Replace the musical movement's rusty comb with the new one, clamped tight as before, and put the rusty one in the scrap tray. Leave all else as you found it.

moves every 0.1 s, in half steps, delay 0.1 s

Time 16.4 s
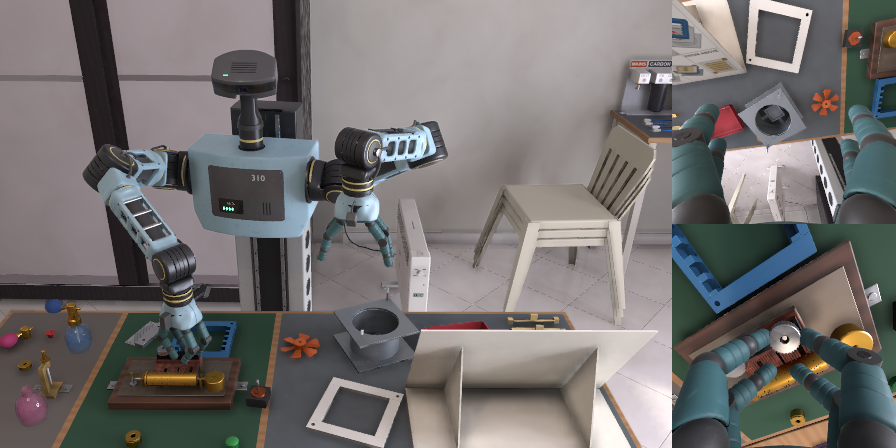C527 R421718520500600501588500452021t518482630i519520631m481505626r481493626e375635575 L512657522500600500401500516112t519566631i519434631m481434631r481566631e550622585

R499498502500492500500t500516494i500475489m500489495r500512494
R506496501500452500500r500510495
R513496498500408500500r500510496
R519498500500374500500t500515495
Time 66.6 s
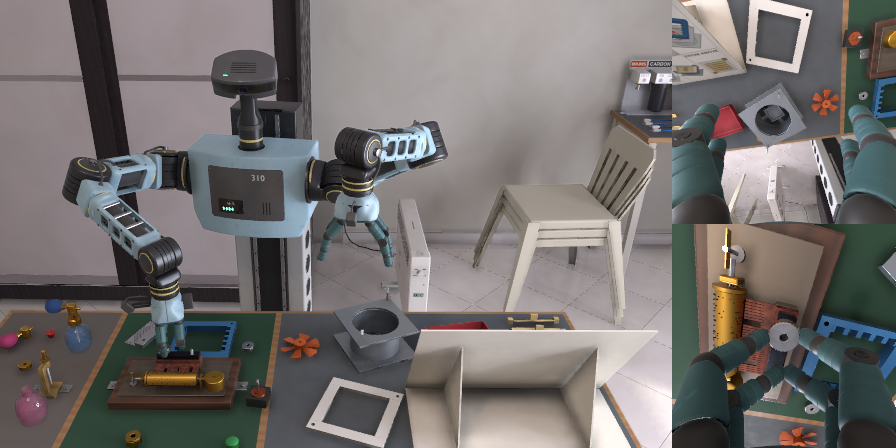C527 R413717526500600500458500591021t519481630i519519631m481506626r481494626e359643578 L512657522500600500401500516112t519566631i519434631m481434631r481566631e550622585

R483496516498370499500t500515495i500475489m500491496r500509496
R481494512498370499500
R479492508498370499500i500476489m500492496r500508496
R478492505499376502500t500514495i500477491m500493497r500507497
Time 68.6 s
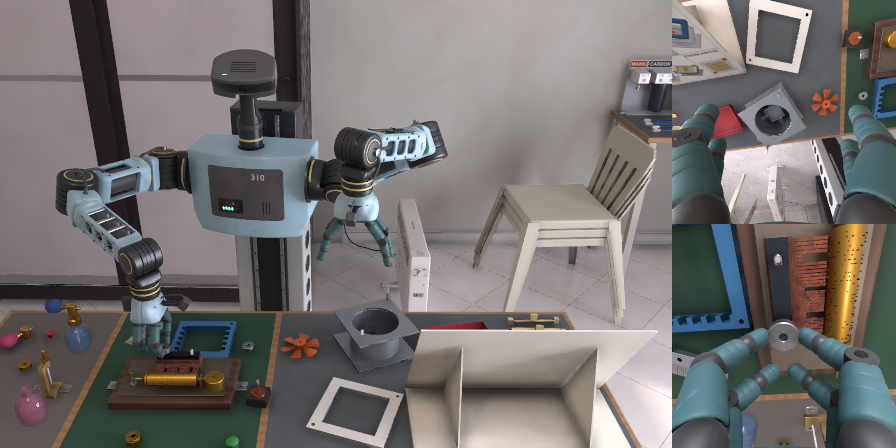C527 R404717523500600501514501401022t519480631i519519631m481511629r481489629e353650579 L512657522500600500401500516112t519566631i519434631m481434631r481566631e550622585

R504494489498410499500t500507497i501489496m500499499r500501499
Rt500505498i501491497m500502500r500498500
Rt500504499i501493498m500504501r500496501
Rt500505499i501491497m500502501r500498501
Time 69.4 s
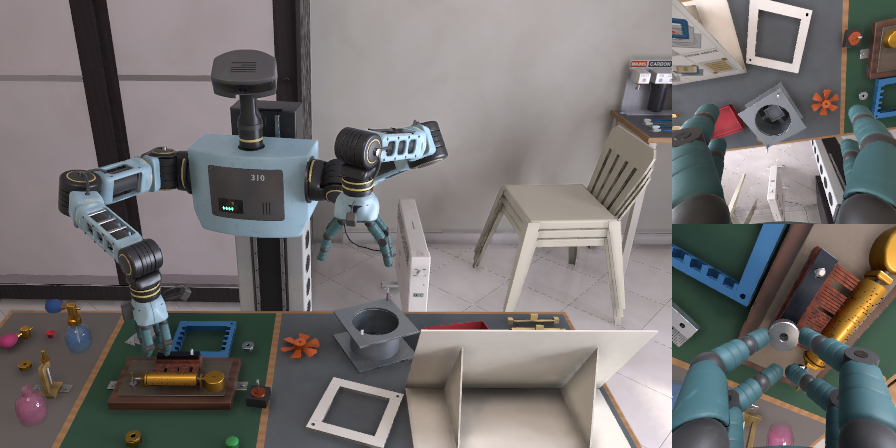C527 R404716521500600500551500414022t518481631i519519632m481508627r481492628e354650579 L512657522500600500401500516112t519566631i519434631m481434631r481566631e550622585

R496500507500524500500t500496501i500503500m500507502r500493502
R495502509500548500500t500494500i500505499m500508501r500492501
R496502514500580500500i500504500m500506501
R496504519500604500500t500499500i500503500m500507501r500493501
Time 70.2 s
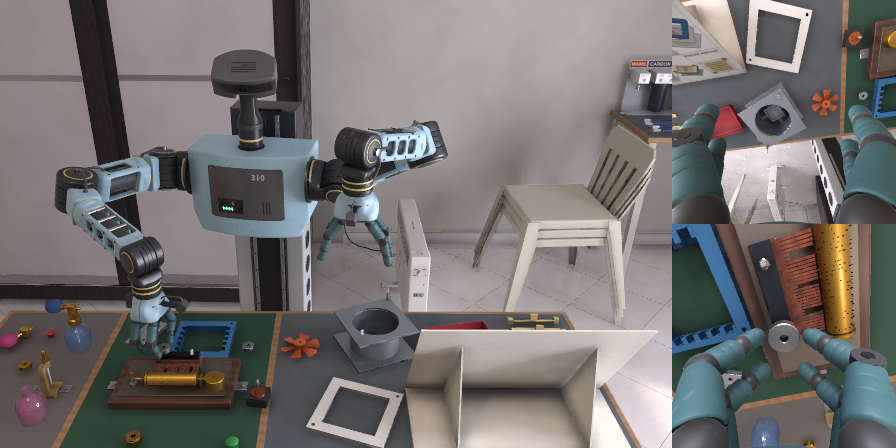C527 R404717526500600500458500409033t518476631i519525631m481522631r481478631e352648580 L512657522500600500401500516112t519566631i519434631m481434631r481566631e550622585

R513500517501630498500
R514498515501622498500
R510498511500586500500r500499500
hold
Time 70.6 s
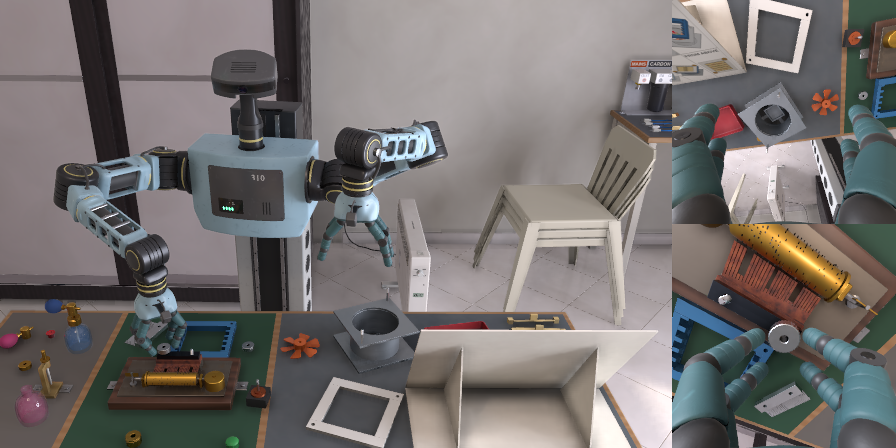C527 R406717528500600500409501459033t518476631i519525631m481524631r481476631e352647581 L512657522500600500401500516112t519566631i519434631m481434631r481566631e550622585

R501500503500514500500
hold
hold
Rt500506500i500494500m500495500r500506500
hold
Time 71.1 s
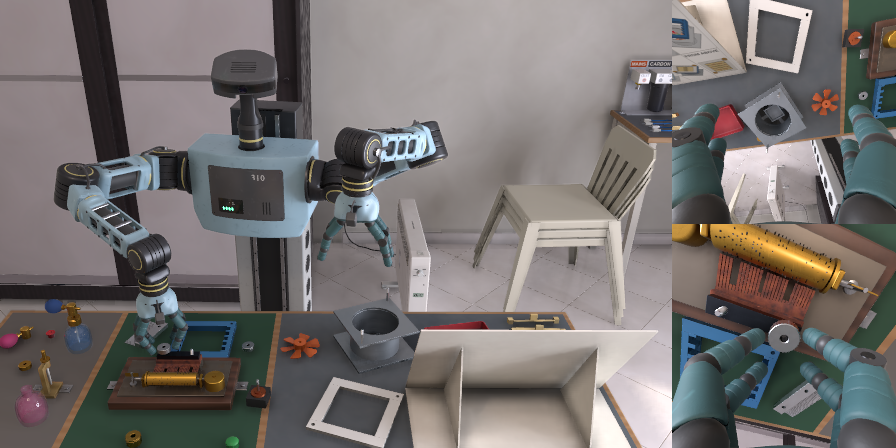C527 R407717528500600500407500464032t518476631i519525631m481524631r481476631e352647580 L512657522500600500401500516112t519566631i519434631m481434631r481566631e550622585

Rt500506500i500494500m500495500
Rt500503499i500496499m500496499r500504499
Rt500508497i500487495m500488496r500511496
Rt500513494i500479491m500481492r500519492
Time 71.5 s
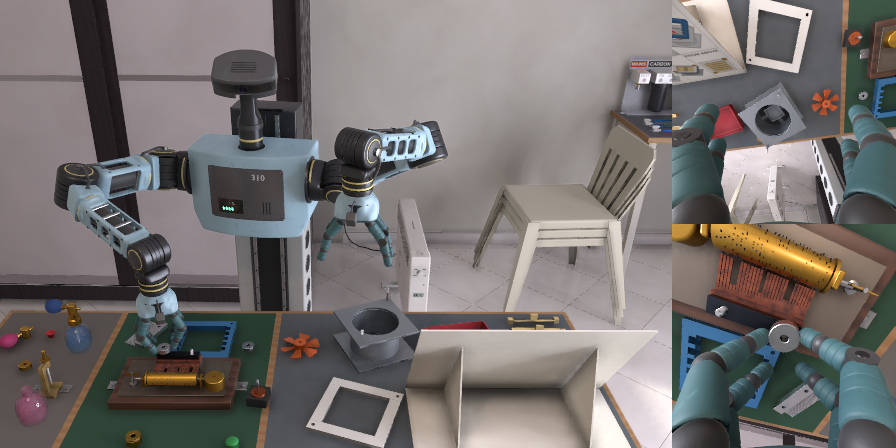C527 R407717528500600500407500464023t518481631i519520632m481518631r481482631e352647580 L512657522500600500401500516112t519566631i519434631m481434631r481566631e550622585

R499498502500492500500t500513495i500478491
R492498498500452500500t500514495m500489495r500512495
R485498493500406500500t500513496m500494498r500506498e496504502
R483498490498370499500t500512496i500480492m500495498r500505498e498508499
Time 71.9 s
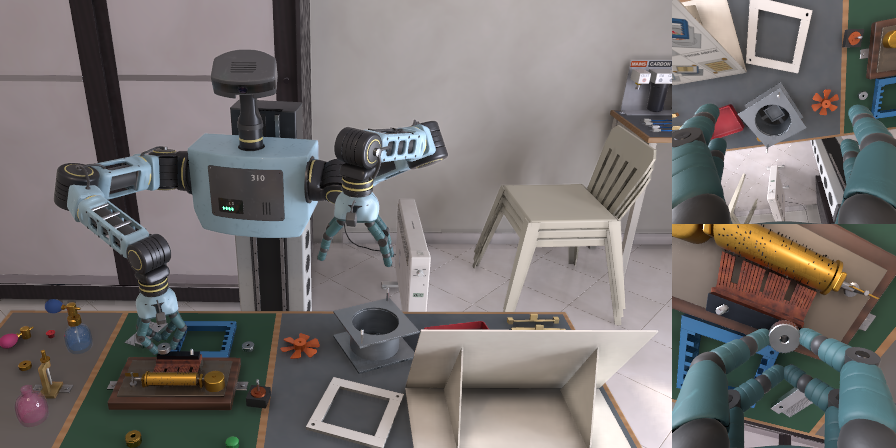C527 R406717528500600501413501451021t518482630i519519631m481506626r481494626e352648581 L512657522500600500401500516112t519566631i519434631m481434631r481566631e550622585

R483498485498358499500i500482493m500496498r500504498e502508497
R488496481500354500500t500510497i500484494m500498499r500502499
R494496480499354502500t500509497i500485495m500499500r500501500
R499494478499352502500i500486495m500500501r500500501
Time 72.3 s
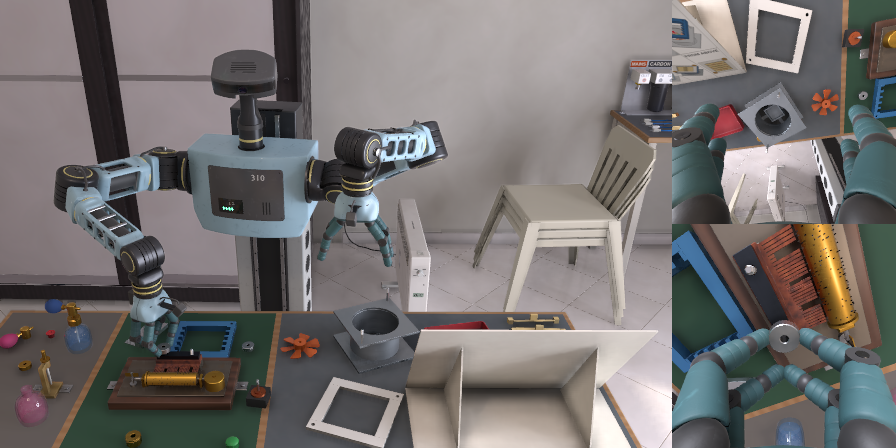C527 R404717525500600501478501403021t518482631i519519631m481507627r481494627e352649580 L512657522500600500401500516112t519566631i519434631m481434631r481566631e550622585

R502494480498360499500t500508498i500487496m500501501
R503494488500402500500i500488496r500499500
R501496494500450500500t500507498i500489496m500502500r500498500
Rt500506499i500491498m500503501r500496501
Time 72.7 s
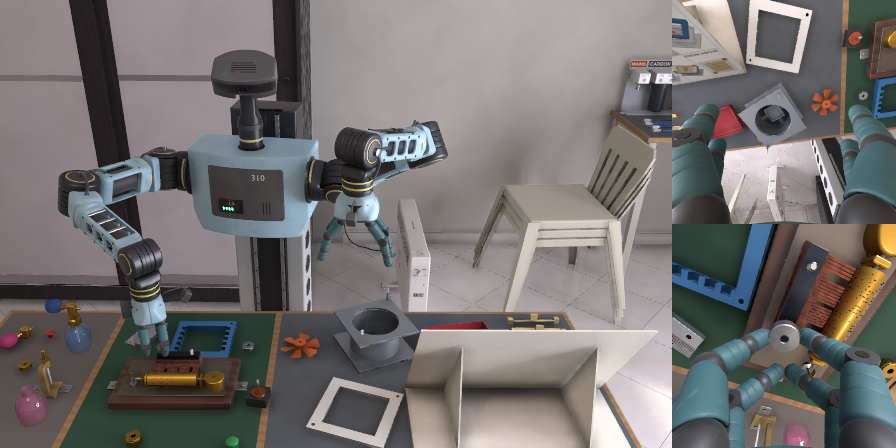C527 R404716521500600501548501412022t518481631i519519631m481508628r481492628e354651579 L512657522500600500401500516112t519566631i519434631m481434631r481566631e550622585

R499498502t500505499i500493498m500505501r500495501
Ri500492498m500503501r500497501
R499496502i500493498m500503501r500497501
R499482502498504499500i500492498m500501501r500499501
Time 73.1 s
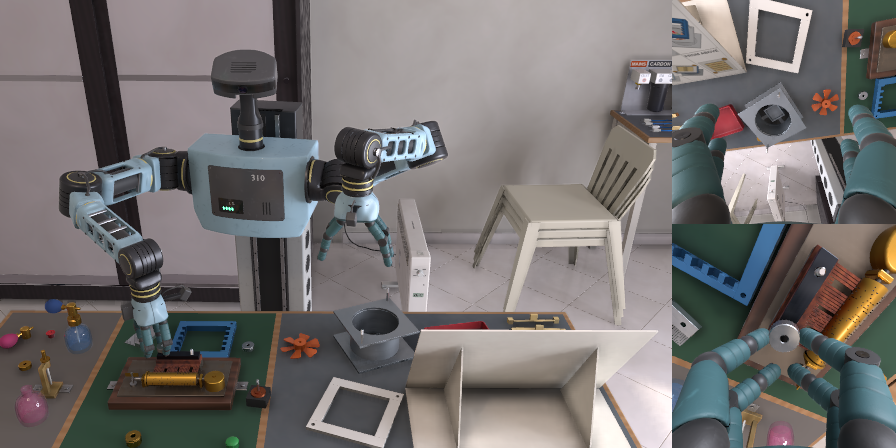C527 R404716521500600501551501414022t518481631i519520631m481512629r481488629e354651579 L512657522500600500401500516112t519566631i519434631m481434631r481566631e550622585

R495466504498508499500t500506498i500491497m500499500r500501500
R479468508500510500500
R454480514500514500500m500499499
R420492520500518500500t500505499i500492498r500499500e449490534
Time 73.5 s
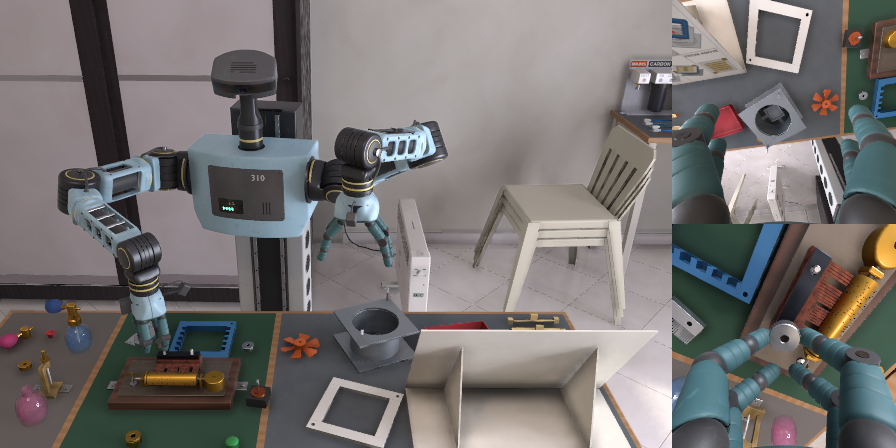C527 R401711522500600500546500411022t518481631i519520631m481511629r481489629e352649580 L512657522500600500401500516112t519566631i519434631m481434631r481566631e550622585

R393496526500524500500m500501500r500499500
R377500533500526500500
R374508534500530500500
R391538530500532500500i500492498m500501501
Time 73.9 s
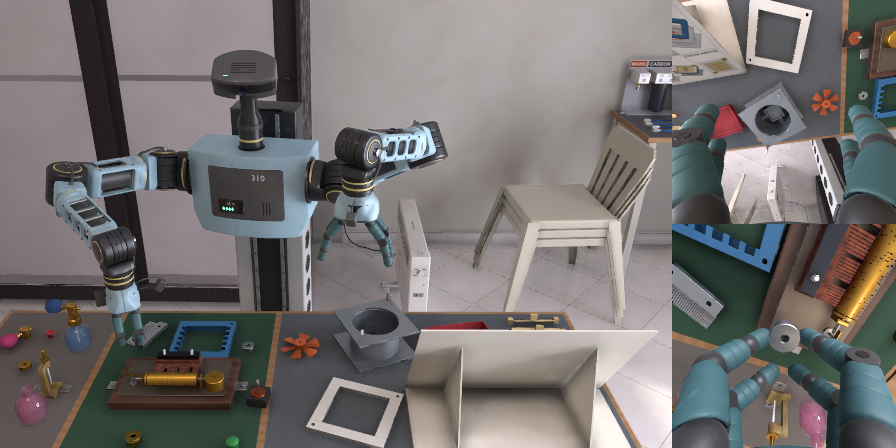C527 R385711526500600500535500406022t518481631i519520631m481512629r481488629e339649590 L512657522500600500401500516112t519566631i519434631m481434631r481566631e550622585

R414570523502534501500t500504499i500493498m500502501r500499501
R450596514502532501500r500498501
R477602507500528500500t500503499i500494499m500502501
R493586503500518500500i500495499m500503501r500498501
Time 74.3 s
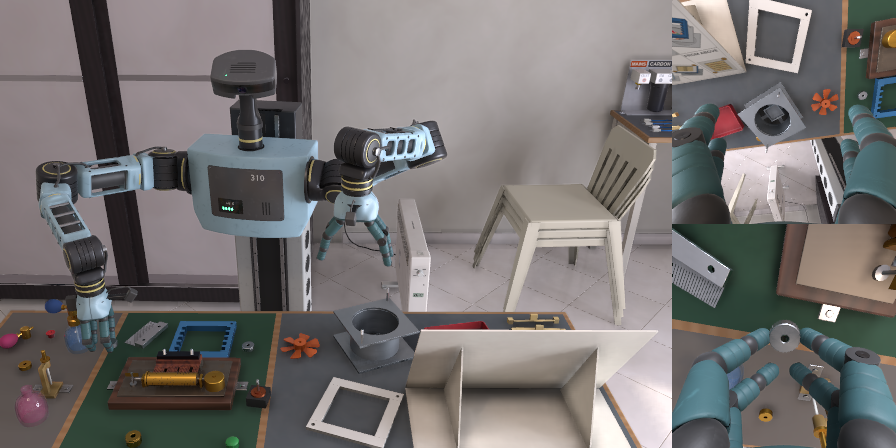C527 R371726529500600501514500401023t518481632i519520632m481514630r481487630e334655595 L511657522500600500401500516112t519566631i519434631m481434631r481566631e550622585

R501560503500510500500t500502499r500497500
R501530503i500496498
R501512503i500495498
Rt500506499i500491497m500496499r500504499
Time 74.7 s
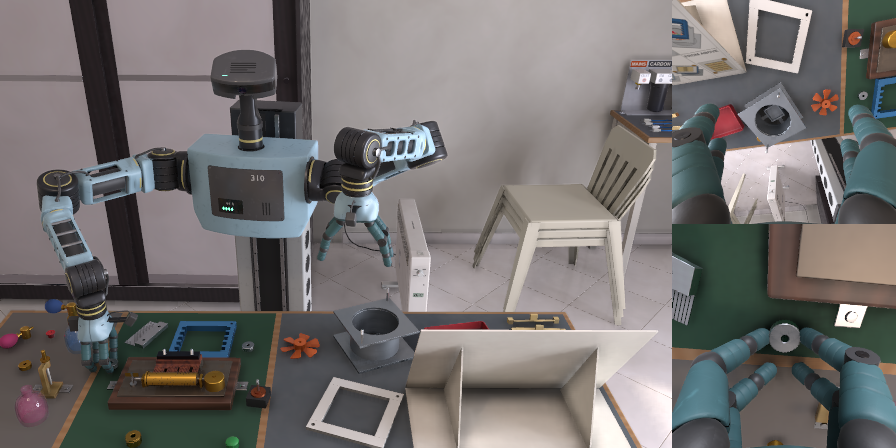C527 R371733530500600501509501400023t518481631i519520632m481516630r481484630e335658594 L511657522500600500401500516112t519566631i519434631m481434631r481566631e550622585

Rt500507498i500490497m500495498r500506498
Ri500490497
Rr500503499
Rt500505498r500501500
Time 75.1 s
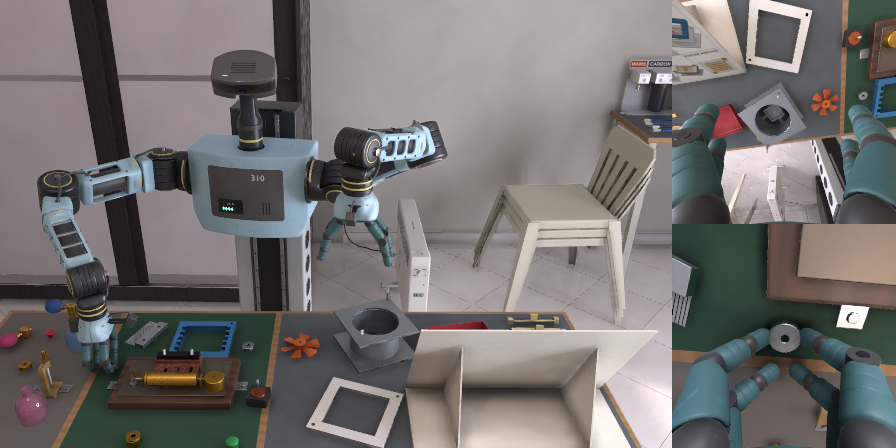C527 R371734529500600501510501400022t518482631i519520631m481512629r481489629e335658594 L511657522500600500401500516112t519566631i519434631m481434631r481566631e550622585

Rt500503499i500495499
Rt500500501i500501500m500501500r500499500
R499496502t500498500i500502500m500503500r500497500
Rt500496500i500504500m500505501r500495501
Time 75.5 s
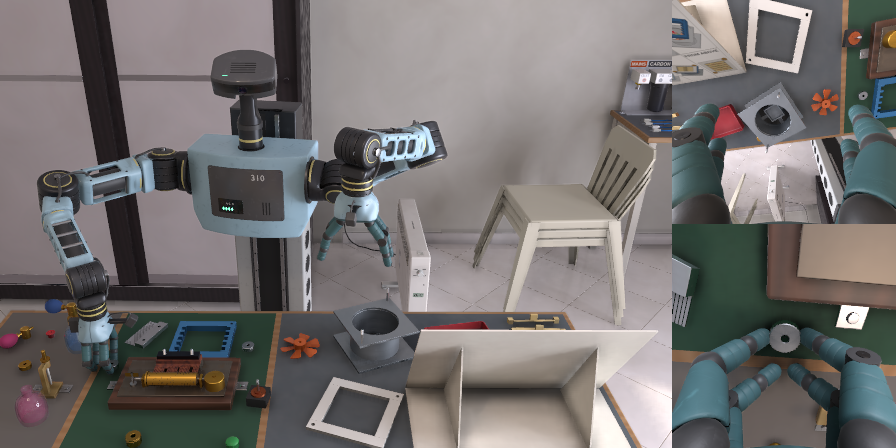C527 R371733529500600501510501400024t518481632i519521631m481511629r481489629e335658594 L511657522500600500401500516112t519566631i519434631m481434631r481566631e550622585

R499486502t500494499i500506499m500510501r500491501
R501468503i500504500m500510502r500490502e499484502
R501440503500502500500i500501500r500491502e497474505
R501410503m500505501e499460506
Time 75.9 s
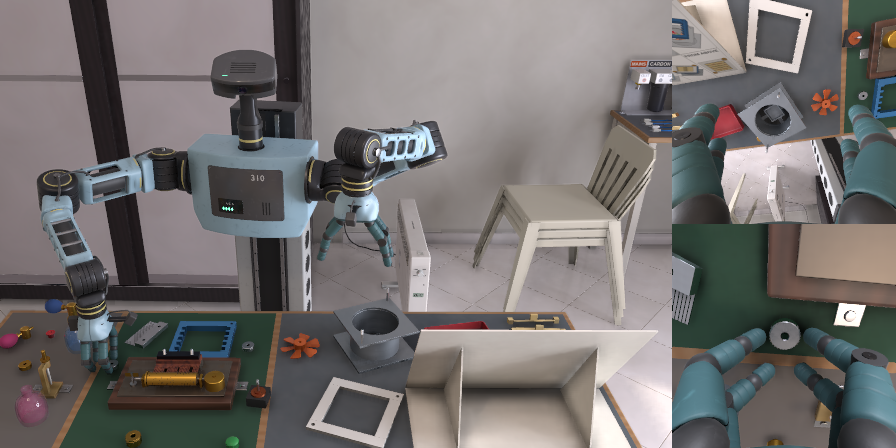C527 R371730529500600500510500400035t518475631i519526631m481521630r481480630e334655595 L511657522500600500401500516112t519566631i519434631m481434631r481566631e550622585

R521398501500504500500
R551400496500506500500r500498500
R587424492500506500500t500501500
R613456487500506500500m500501500
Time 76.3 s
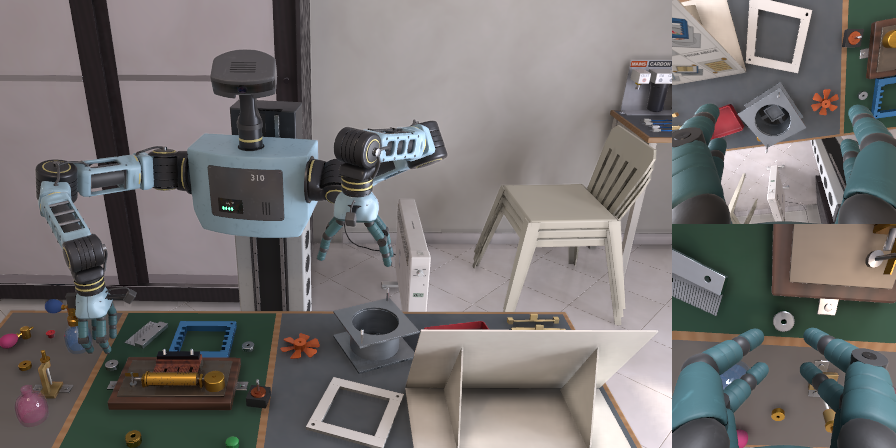C527 R376714529500600500507500400034t518475631i519525631m481524631r481476631e337649593 L511657522500600500401500516112t519566631i519434631m481434631r481566631e550622585

R629482487500506500500
R635496486
R635502486501504498500
R634504487501504498500e595496443
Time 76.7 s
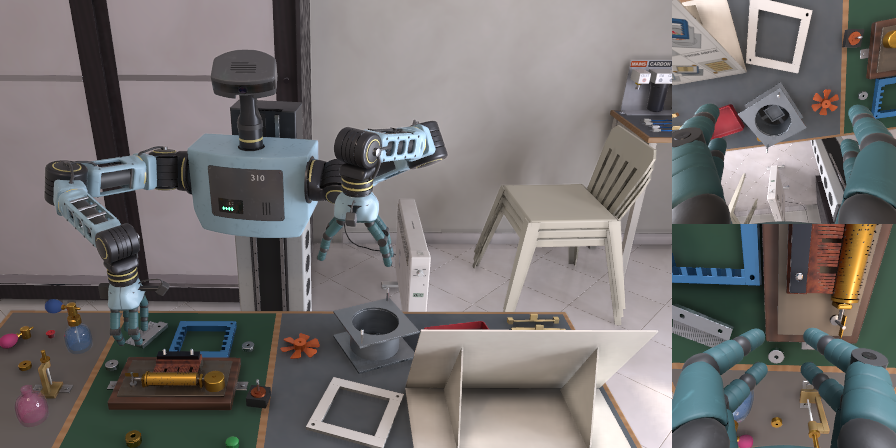C527 R397710526499600500504500400033t518475631i519525631m481524631r481475631e349648582 L512657522500600500401500516112t519566631i519434631m481434631r481566631e550622585

R611518490499504497500e585504453
R573538495498504499500
R534552497
R509552501
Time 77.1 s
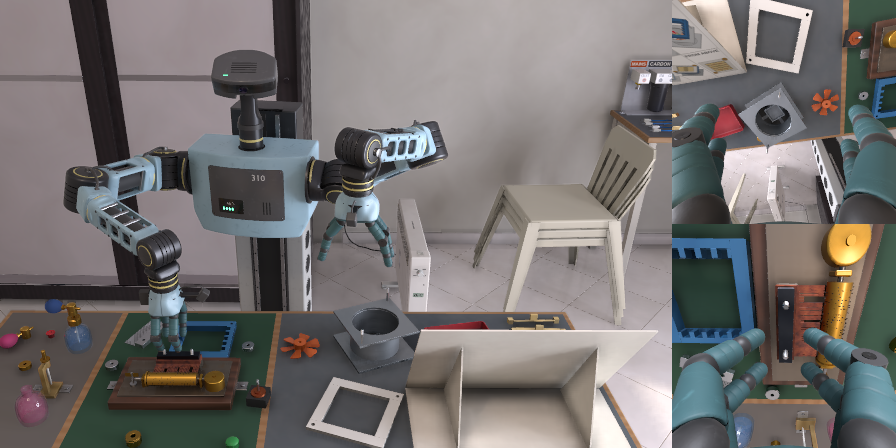C527 R416716524500600501501501400033t518475631i519525631m481524631r481475631e361649576 L512657522500600500401500516112t519566631i519434631m481434631r481566631e550622585

R499540502
hold
hold
hold
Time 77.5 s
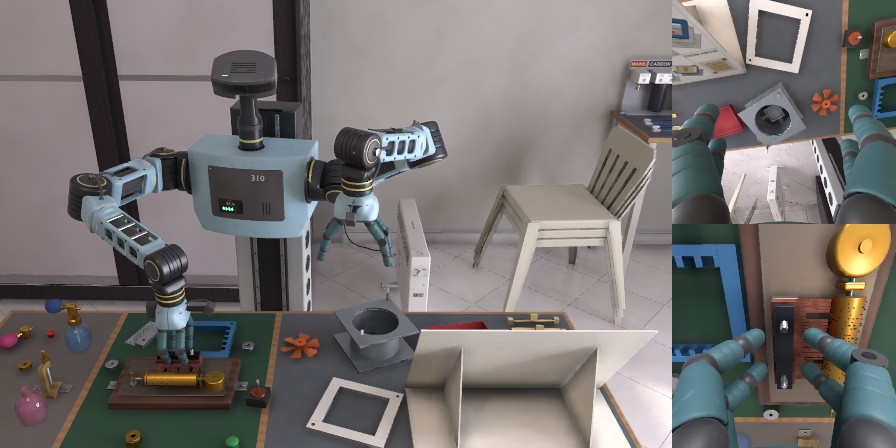C527 R416721524500600501501501400033t518475631i519525631m481524631r481475631e361652575 L512657522500600500401500516112t519566631i519434631m481434631r481566631e550622585

hold
hold
Rt500504500i500495500m500496500r500505500
hold
Rt500504500i500494500
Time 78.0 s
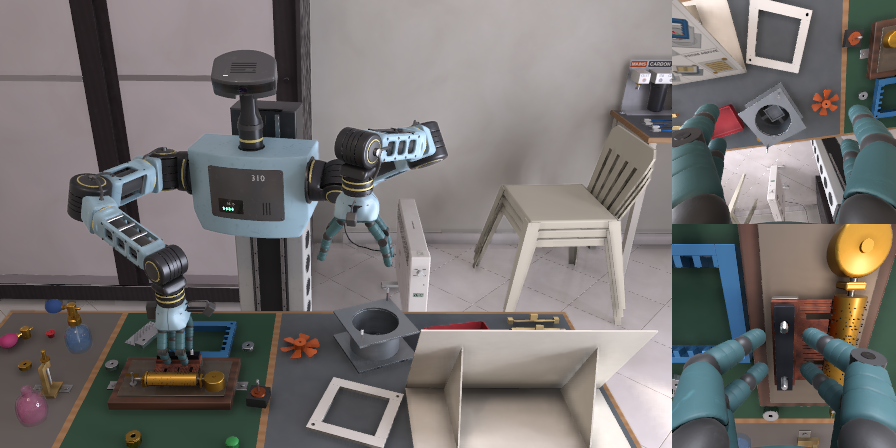C527 R416721524500600501501501400028t518478631i519522631m481522631r481478631e361652576 L512657522500600500401500516112t519566631i519434631m481434631r481566631e550622585

Rt500504500i500494500m500496500r500505500
Rt500504500i500495500m500496500r500504500
Rt500504500i500495499r500504500
Rt500504500i500495499m500496500r500504500
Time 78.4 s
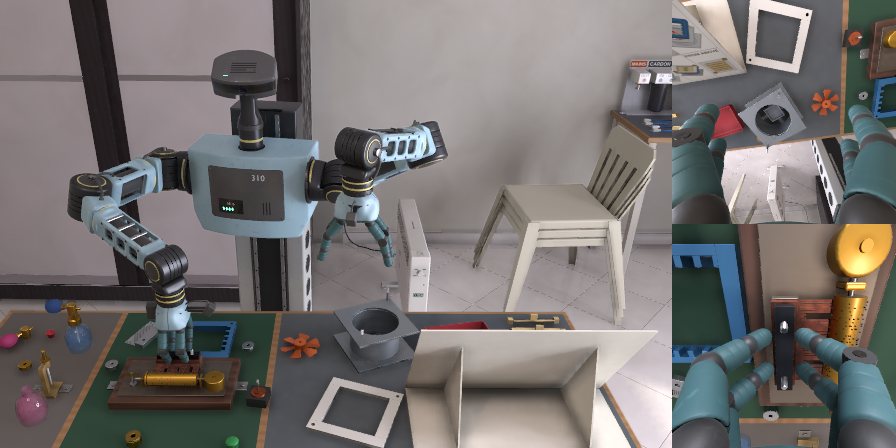C527 R416721524500600501501501400017t518483631i519517631m481518631r481483631e361652576 L512657522500600500401500516112t519566631i519434631m481434631r481566631e550622585

Rt500504500i500495500m500496500r500504500
Rt500502500i500501500r500504500
Rt500501500i500499500m500501500r500501500
Rt500503499i500494498m500496499r500505498
Rt500506497i500488495m500490496r500510496
R499492502
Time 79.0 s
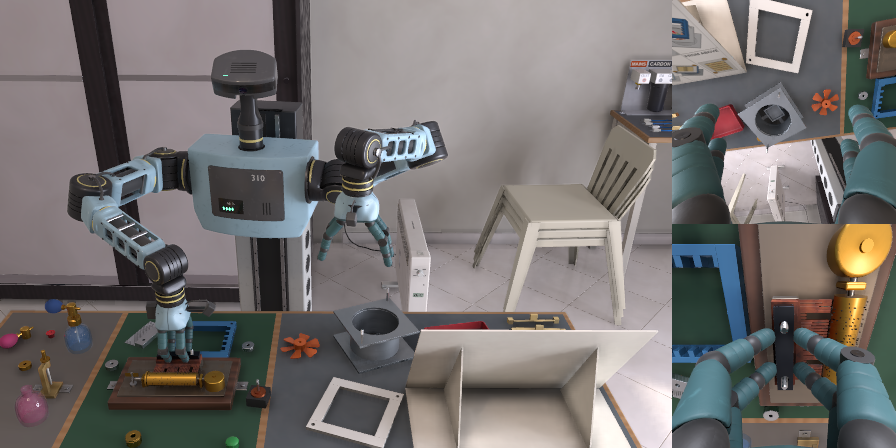C527 R416721524500600501501501400014t518485631i519515631m481516631r481486631e361652576 L512657522500600500401500516112t519566631i519434631m481434631r481566631e550622585

R499480502t500506498i500490496m500491497
R499466502m500492497
R499454502
R504450509
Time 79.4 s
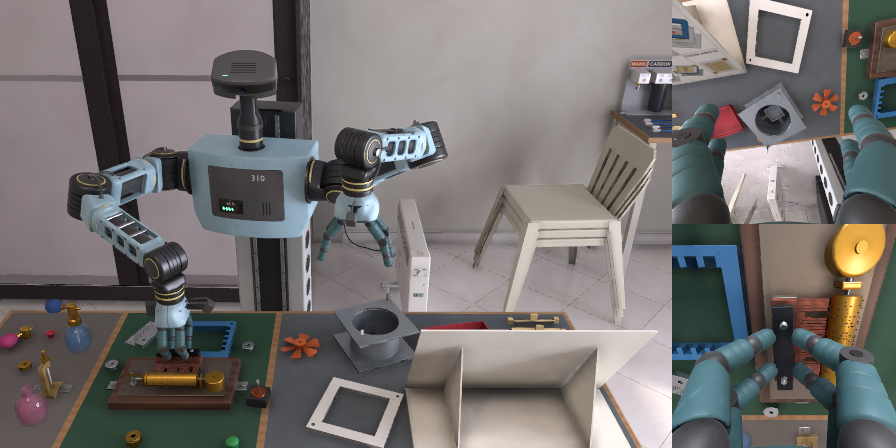C527 R416717524500600501501501400012t518485631i519514631m481515630r481486631e360650576 L512657522500600500401500516112t519566631i519434631m481434631r481566631e550622585

R515454521500502500500
R536466545500504500500
R560480571500504500500
R578490591500504500500
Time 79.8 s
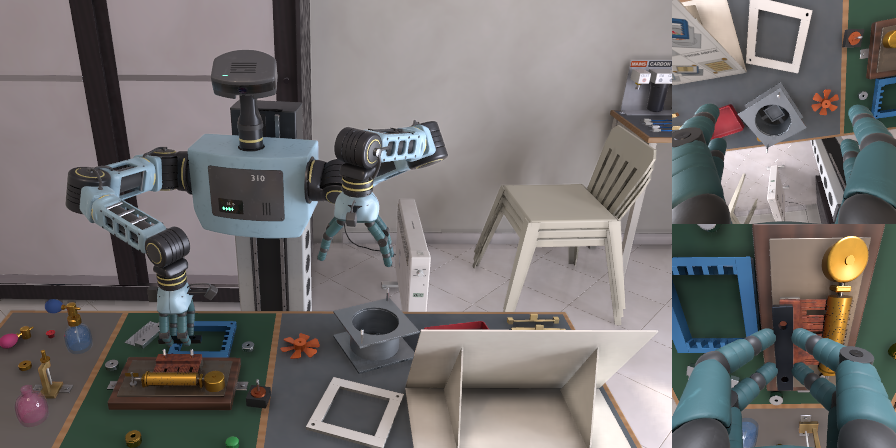C527 R419710528500600500499500400012t518485631i519514631m481515630r481486631e361646576 L512657522500600500401500516112t519566631i519434631m481434631r481566631e550622585

R586496601500504500500
R587498604500506500500e536484491
R589500605e544482489
R589502605501506498500e552488487
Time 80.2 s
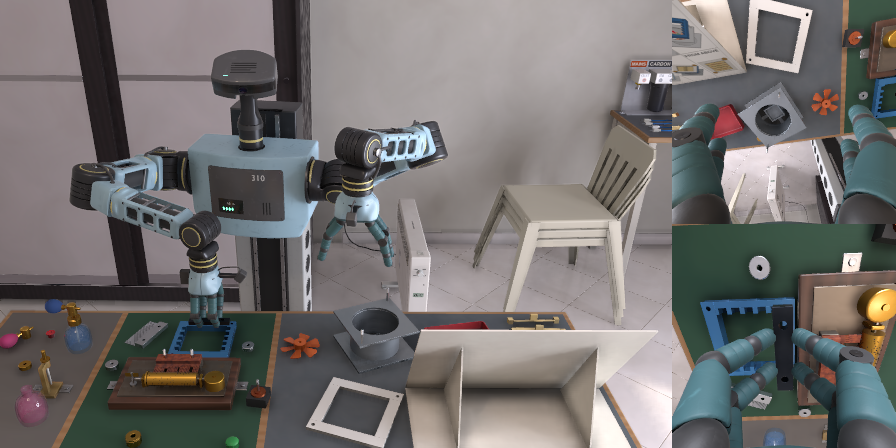C527 R434710544499600499497499400012t518485631i519514631m481515630r481486631e366643575 L512657522500600500401500516112t519566631i519434631m481434631r481566631e549622585

R589506605e559492487
R579528594501506498500e562504486
R565560579501506498500e560518485
R542590554501506498500
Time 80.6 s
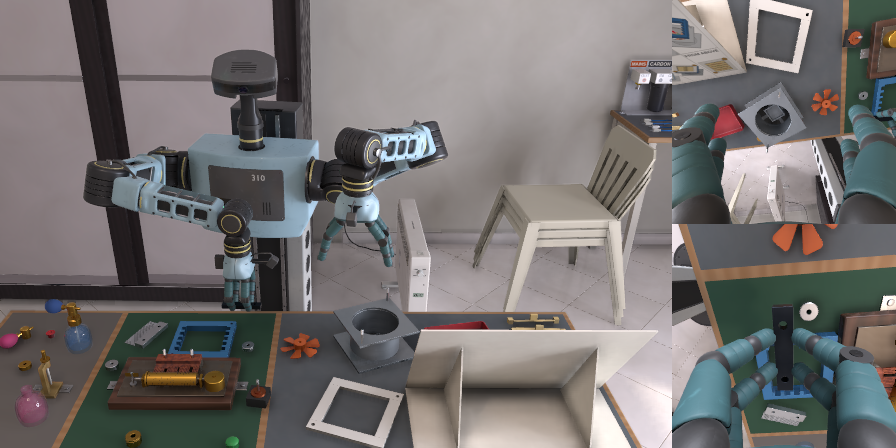C527 R449712561499600500493499400012t518485631i519514631m481515630r481486631e376643573 L512657522500600500401500516112t519566631i519434631m481434631r481566631e549622585

R520606529501506498500
R507598511
R500576504
R499546502
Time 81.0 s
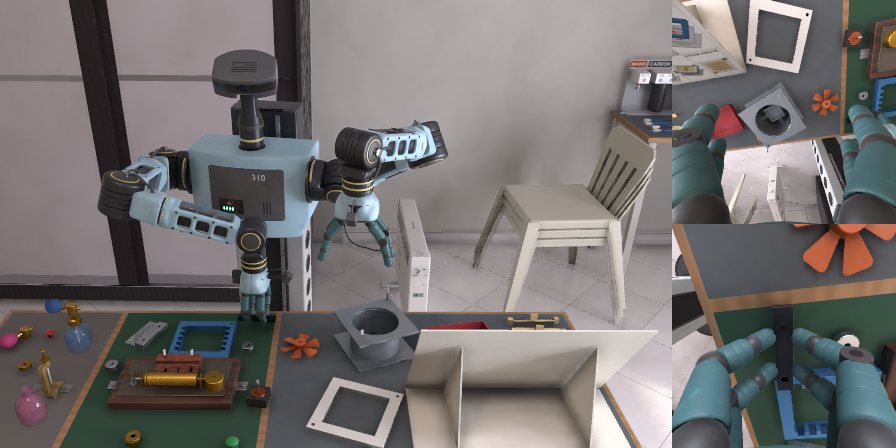C527 R453731566500600500490500400012t518485631i519514631m481515630r481486631e381651571 L512657522500600500401500516112t519566631i519434631m481434631r481566631e549622585

R499522502
hold
hold
hold
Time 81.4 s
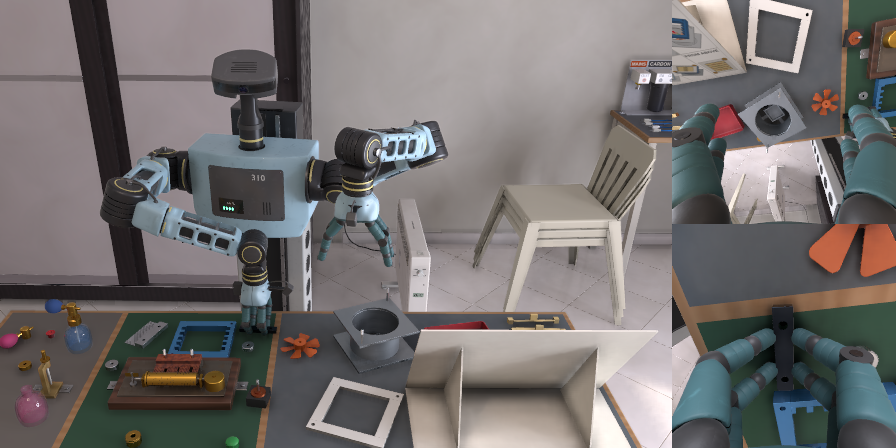C527 R453734566500600500490500400012t518485631i519514631m481515630r481486631e382652571 L512657522500600500401500516112t519566631i519434631m481434631r481566631e550622585

Rt500504499i500493498m500494498r500507498 Lt500494500i500506500m500506500r500494500
R499496502t500501499i500498499m500498499r500502499 Lt500488500i500512500m500512500r500488500
Rt500499500i500501500m500501500r500499500 Lt500488500i500512500m500512500r500488500
R498492503t500497500i500503500m500503500r500497500 Lt500489500i500511500m500511500r500489500
R496476502500506500500t500495500i500505500m500505500r500495500 Lt500489500i500511500m500511500r500489500
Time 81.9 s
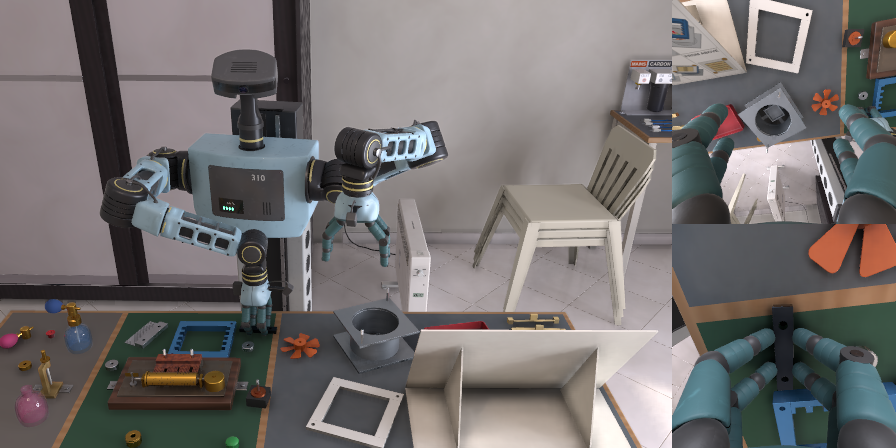C527 R454734566500600500490500400015t518484631i519516631m481516631r481485631e382652571 L512657522500600500401500516093t519554631i519445631m481445631r481555631e549622585

R496456502500516500500t500483500i500517500m500517500r500483500 L496500502t500489500i500511500m500511500r500489500
R497430501500546500500t500473500i500527500m500527500r500472500 L487504502500504500500t500489500i500511500m500511500r500489500e499508490
R499412502500574500500t500466500i500535500m500536500r500464500 L475512503500510500500t500489500i500511500m500511500r500489500e496512484
R493404500500598500500t500471500i500531500m500530500r500469500 L449524504500520500500t500489500i500511500m500511500r500489500
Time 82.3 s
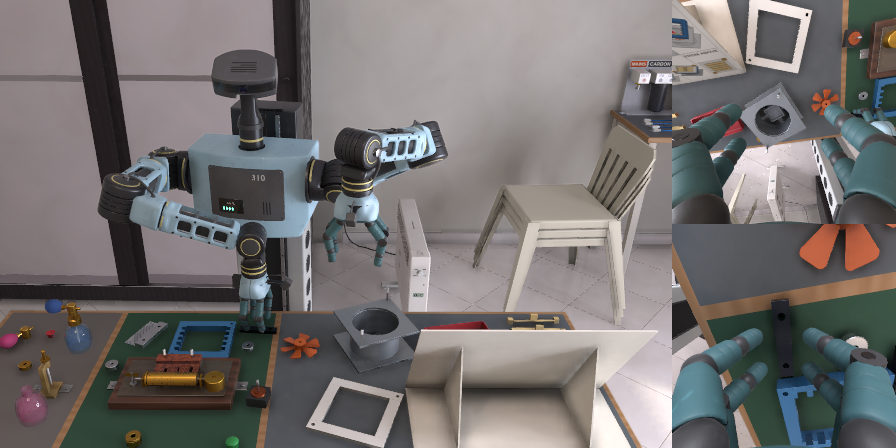C527 R453723566500600500469500405066t518457632i519540632m481541632r481460632e380647571 L510658522500600500402500518064t519539631i519459631m481459631r481541631e549623584

R483410501500606500500r500480499e478442517 L422538505500530500500t500488500i500511500m500511500r500489500
R463426499500608500500 L399548505500540500500t500489500i500512500m500512500r500488500
R445444495500608500500 L385556505500546500500t500494500i500511500m500511500r500489500
R424464491503608499500m500502500 L379560504499548502500t500496500i500506500m500506500r500494500
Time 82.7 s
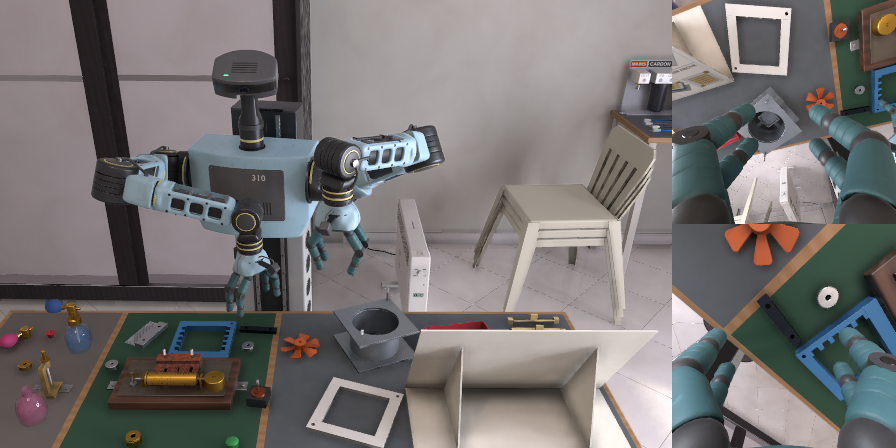C527 R448710565501600499418500442103t518440631i519559632m481559631r481441631e374637575 L495665522501600501408500538038t519526631i519472632m481472632r481528632e544623579

R408480489502608501500 L376562504499550502500t500496499i500505499m500505499r500495499
R400492488502608501500 L376562504499550502500t500499499i500502499m500502499r500498499e436498452
R394498490500608500500 L378564505499550502500e427500451
R392500489500608500500 L378562505499550502500t500501500e420504451
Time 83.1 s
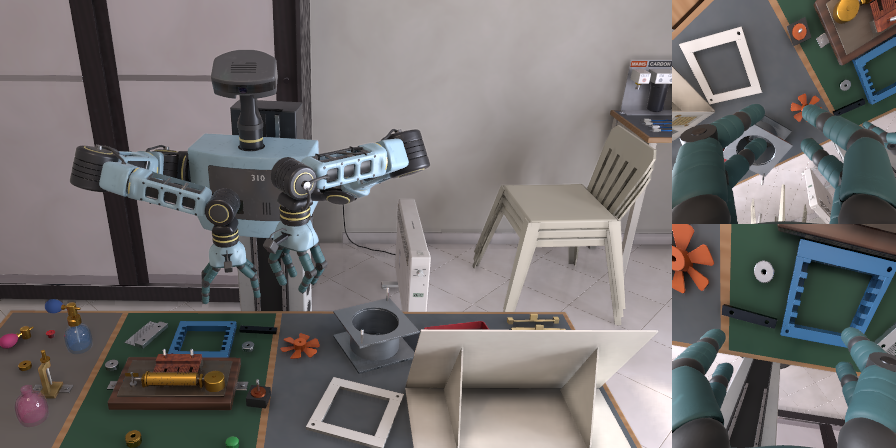C527 R434707563501600500400501495104t518439631i519560632m481561631r481440631e359634581 L477675522501600501420500560032t519524631i519476631m481476631r481524631e534623570

R390500489500608500500e419488554 L376562507499550502500e415514451
R391500488501608503500e424490557 L376562504499550502500e410520452
R391500488501608503500e429494560 L376562504501550503500e406526455
R392500486502608501500e433500560 L379564504501550503500e401532459
